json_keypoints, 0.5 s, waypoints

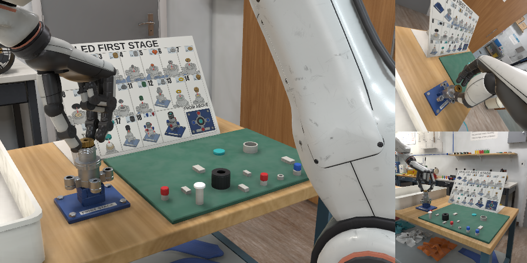R 625 51 142, -11 -10 -99, 39 -92 5, 30, tips 21 41 177, 33 92 177, 9 92 178, -14 60 82, -31 59 74. Base. Camera -97 340 406, 75 -57 -32, -61 -80 0
{"arm": {"points": [637.4, 63.7, 261.2, 615.1, 74.4, 141.1, 634.5, 28.5, 143.8], "thumb": [21.1, 41.0, 176.8], "index": [33.1, 91.9, 177.4], "middle": [8.6, 92.4, 177.9], "ring": [-13.8, 60.4, 81.8], "little": [-31.2, 58.8, 74.3]}, "base": [0.0, 0.0, 0.000]}

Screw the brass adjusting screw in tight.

{"arm": {"points": [621.4, 68.0, 262.2, 597.7, 61.5, 141.8, 647.8, 43.4, 144.7], "thumb": [21.3, 38.7, 176.8], "index": [33.1, 93.4, 177.4], "middle": [8.6, 93.9, 178.0], "ring": [-13.7, 56.1, 90.6], "little": [-30.0, 55.9, 82.6]}, "base": [0.0, 0.1, 0.000]}
